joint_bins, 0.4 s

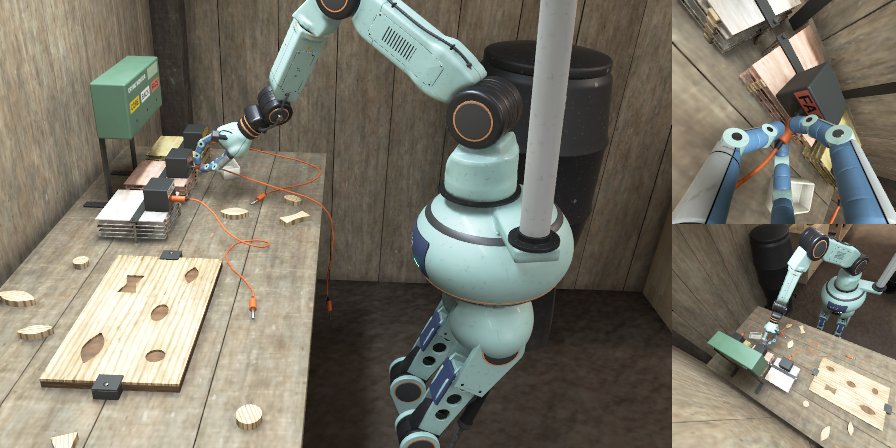R joints 34 49 98 123 27 -84, 601 -315 899, 73 -8 -68, 24 -90 37, 12, tips 0 -8 146, 14 6 146, -17 6 151. Torso joints 310. Base. Camera 314 1182 1529, -3 -88 -47, -100 2 3

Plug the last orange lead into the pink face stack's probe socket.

128 128 128 128 128 128 0 128 128 128 128 128 128 128 128 128 128 128 128 128
